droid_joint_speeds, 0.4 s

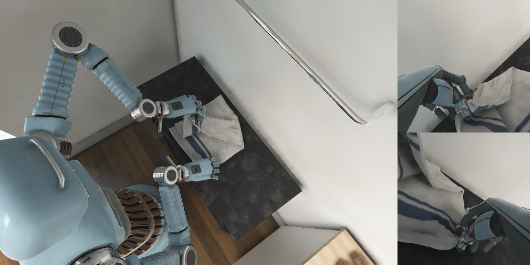R joints 30 21 -52 118 -17 -102 72, 470 -39 19, 0 0 -100, 96 -28 0, 0, tips 16 80 125, 26 95 127, 7 95 127, -11 90 122, -28 93 106. L joints 99 75 -115 132 11 -52 109, 535 150 142, 10 -2 -100, -98 19 -10, 0, tips 16 -77 124, 28 -90 128, 8 -92 128, -11 -90 122, -28 -93 106. Torso joints 333. Camera 328 -191 1015, 20 29 -94, 83 -55 0

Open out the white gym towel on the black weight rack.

[0.14, 0.23, 0.20, 0.37, 0.27, -0.10, -0.26, 1.00, 0.000, 0.000, 0.000, 0.000, 0.000, 0.000, 0.000, 0.000, 0.000, 0.000, 0.000, 0.000, 0.000, 0.000, 0.000, 0.12, 0.19, -0.01, -0.02, 0.06, 0.22, -0.15, 1.00, 0.000, 0.000, 0.000, 0.000, 0.000, 0.000, 0.000, 0.000, 0.000, 0.000, 0.000, 0.000, 0.000, 0.000, 0.000, 0.001]
